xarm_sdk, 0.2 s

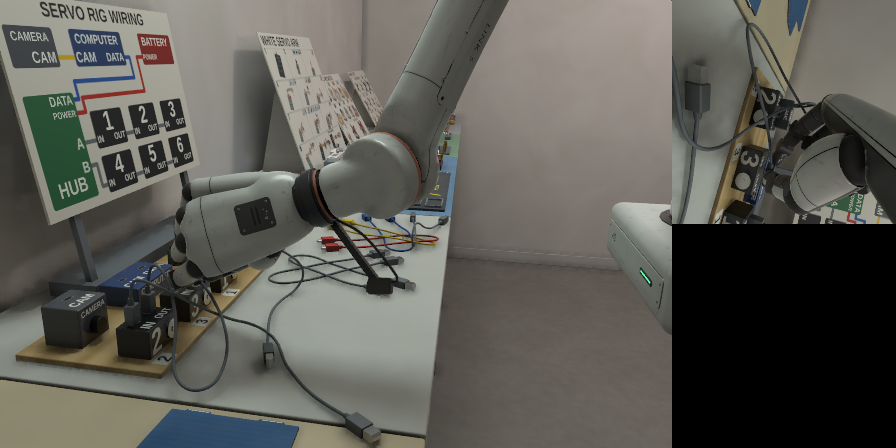R 721 145 80, 64 -58 -50, 67 74 0, 0, tips 31 50 175, 31 82 177, 8 53 98, -14 52 85, -30 52 80. Base. Camera 396 795 344, 21 -94 -28, -98 -22 1
arm.set_servo_cartesian([720.8, 145.4, 79.9, -179.7, 60.2, 138.1])
arm.set_gripper_position(0)
arm.move_thumb(31.0, 50.1, 175.1)
arm.move_index(31.5, 82.3, 177.5)
arm.move_middle(7.9, 52.6, 97.8)
arm.move_ring(-13.9, 52.3, 84.9)
arm.move_little(-29.9, 52.1, 79.5)
base.move(0.0, 0.0, 0.0)

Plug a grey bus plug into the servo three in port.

arm.set_servo_cartesian([730.0, 156.4, 76.4, -179.4, 59.5, 142.9])
arm.move_thumb(31.3, 57.3, 173.0)
arm.move_index(30.5, 74.5, 174.9)
arm.move_middle(7.9, 52.6, 97.7)
arm.move_ring(-14.0, 51.5, 85.7)
arm.move_little(-29.1, 52.3, 79.4)
base.move(0.0, 0.1, 0.0)
